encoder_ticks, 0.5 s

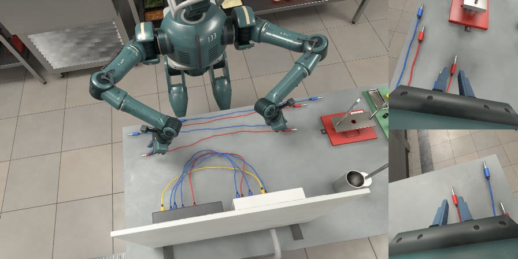R joints 110 33 -122 100 -93 99 -28, 464 -274 63, -1 -58 -81, -100 2 0, 24. L joints 106 45 -116 106 -103 102 -35, 451 325 61, 2 57 -82, 100 -5 -1, 24. Torso joints 286. Base. Camera 949 -76 1125, -46 0 -89, 15 99 -7
3301,2421,658,3183,993,3171,1735,24,3257,2565,725,3257,880,3209,1651,24,286,0,0,2048

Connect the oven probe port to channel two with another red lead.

3253,2437,631,3197,932,3118,1728,24,3208,2581,697,3251,816,3148,1624,24,286,0,0,2048
